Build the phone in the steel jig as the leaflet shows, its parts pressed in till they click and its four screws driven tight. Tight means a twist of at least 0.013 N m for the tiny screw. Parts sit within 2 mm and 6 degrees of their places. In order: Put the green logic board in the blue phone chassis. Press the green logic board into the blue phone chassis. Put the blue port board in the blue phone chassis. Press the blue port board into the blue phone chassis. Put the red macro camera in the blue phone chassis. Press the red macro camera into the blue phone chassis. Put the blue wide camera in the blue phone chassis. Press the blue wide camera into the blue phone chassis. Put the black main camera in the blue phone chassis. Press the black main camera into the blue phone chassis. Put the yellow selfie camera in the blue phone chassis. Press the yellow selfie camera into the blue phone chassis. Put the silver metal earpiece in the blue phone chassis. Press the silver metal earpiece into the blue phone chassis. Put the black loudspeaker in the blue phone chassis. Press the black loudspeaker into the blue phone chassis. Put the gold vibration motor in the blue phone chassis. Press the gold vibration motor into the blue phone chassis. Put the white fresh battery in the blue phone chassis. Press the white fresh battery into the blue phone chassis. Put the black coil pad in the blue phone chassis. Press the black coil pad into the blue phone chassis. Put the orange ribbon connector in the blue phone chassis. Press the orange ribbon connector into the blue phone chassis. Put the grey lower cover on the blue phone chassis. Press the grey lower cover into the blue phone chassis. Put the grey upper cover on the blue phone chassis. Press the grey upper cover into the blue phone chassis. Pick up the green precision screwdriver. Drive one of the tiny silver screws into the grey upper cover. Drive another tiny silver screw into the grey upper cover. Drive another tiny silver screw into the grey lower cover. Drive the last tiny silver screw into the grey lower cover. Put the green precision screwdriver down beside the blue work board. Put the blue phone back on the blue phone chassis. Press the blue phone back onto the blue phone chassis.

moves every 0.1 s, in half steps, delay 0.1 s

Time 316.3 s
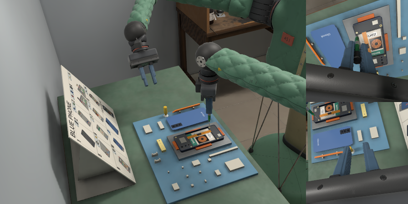C536 R484669507521571432405500470024e500625668 L534679473500600500486500401012e630632390

L503498500500398500500e495494503
L503498500500396500500
L503498500499398502500e495492503
L503496500499398502500
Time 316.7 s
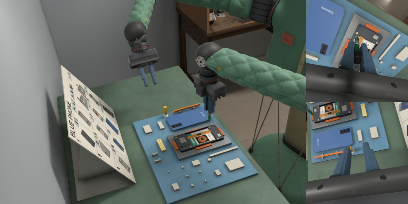C536 R484669507521571432405500470024e500625668 L534679473500600500559500420012e630630391

L503494500500398500500e495490503
L503498500500398500500
L503498500500396500500e493490505
L503498500500396500500
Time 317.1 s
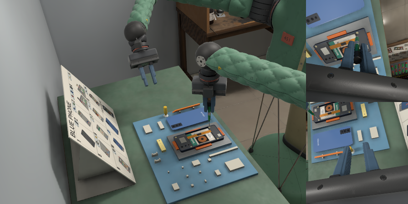C536 R484669507521571432405500470024e500625668 L534679473500600500599500484012e630626391

L503496500500396500500e493492505
L503498500500396500500
L503496500500398500500e498486503
L503496500500398500500
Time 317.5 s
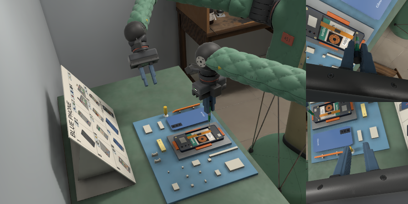C536 R484669507521571432405500470024e500625668 L534679473501600500581500559012e631623391

L503496500500398500500
L503498500500396500500e493492505
L503498500499396502500
L503496500499398502500e496486505
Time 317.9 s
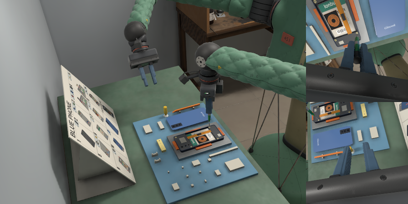C536 R484669507521571432405500470024e500625668 L534679473501600500516500599012e631619392

L503496500500396500500
L503496500500398500500e496484505
L503498500500398500500
L503496500500398500500
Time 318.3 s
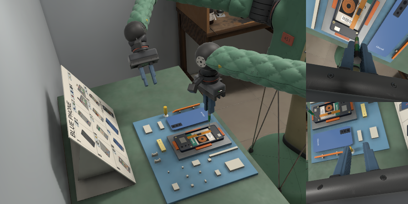C536 R484669507521571432405500470024e500625668 L534679473500600500442500581012e631615393

L503498500500396500500e495486506
L503498500499396502500
L503496500499398502500
L503498500499396502500e494484508
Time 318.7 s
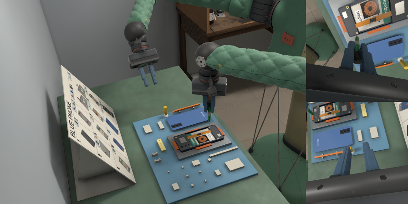C536 R484669507521571432405500470024e500625668 L534679473501600500401501516012e632610394

L503496500502402501500
L503496500502432501500
L503496500500466500500
L503496500500480500500e489494507
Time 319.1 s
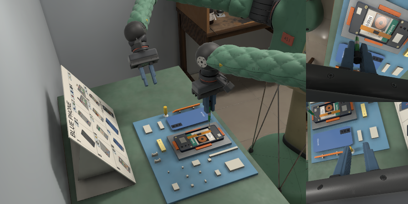C536 R484669507521571432405500470024e500625668 L534679473500600500409500458012e633607395

L503498500500484500500
L503498500499484502500
L503498500500482500500
L503496500500482500500
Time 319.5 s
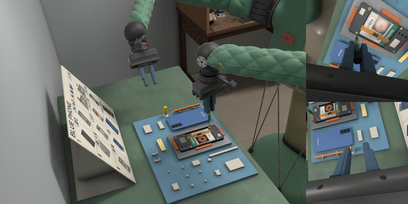C536 R484669507521571432405500470024e500625668 L534679473500600500416500446012e633605395

L503498500500484500500e489494507
L503498502500484500500e491450524
L503496502500484500500e493404545
L503496505500484500500e491370569
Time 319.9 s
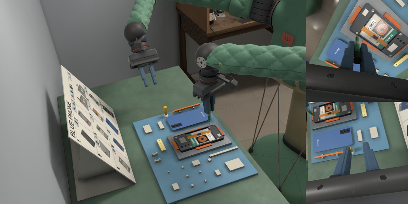C536 R484669507521571432405500470024e500625668 L534680473500600500423500436012e633599397

L503494500499484502500e491370579
L502492494499488502500e492422555
Le491480518
hold
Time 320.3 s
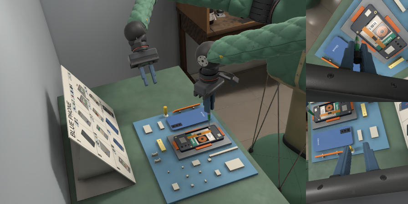C536 R484669507521571432405500470024e500625668 L534679473500600499430500428012e633574411

hold
L503502500
L504502501
L504502501
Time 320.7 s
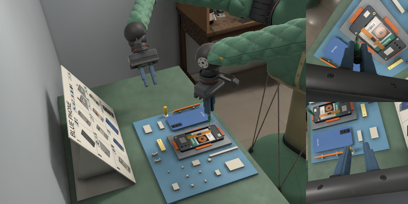C536 R484669507521571432405500470024e500625667 L534680472500600500430500428012e633573411

L503502500
hold
hold
L503500500
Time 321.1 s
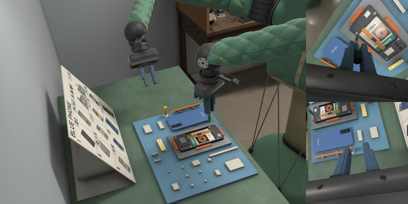C536 R484669507521571432405500470024e500625668 L534680473500600500430500429012e633574411

L503498502
L503498500
hold
hold
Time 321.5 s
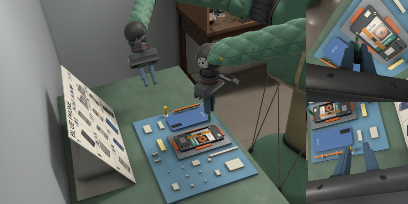C536 R484669507521571432405500470024e500625668 L534680473500600500430500429012e633574411

L503498500
hold
L504498498
hold
L503498500
hold
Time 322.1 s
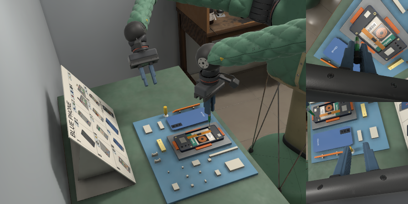C536 R484669507521571432405500470024e500625668 L535680473500600500430500429012e633574411

L504498501
L504500501
L503500500
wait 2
L500498500
hold
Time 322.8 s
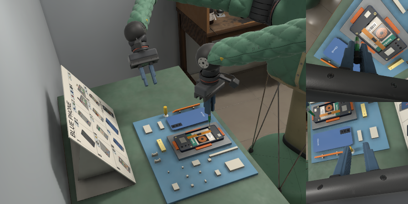C536 R484669507521571432405500470024e500625668 L535680473500600500430500429012e633574411

hold
L504498501
L503498500
hold
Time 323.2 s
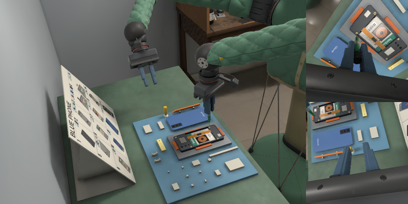C536 R484669507521571432405500470024e500625668 L534680473500600500430500429012e633574411

hold
L504498501
hold
L503498500
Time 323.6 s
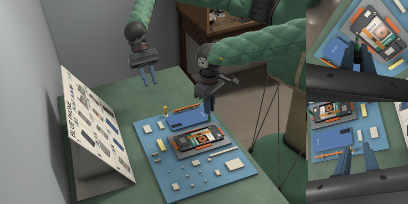C536 R484669507521571432405500470024e500625668 L534680473500600500430500429012e633574411

hold
L502498501
L502500501
L503500500
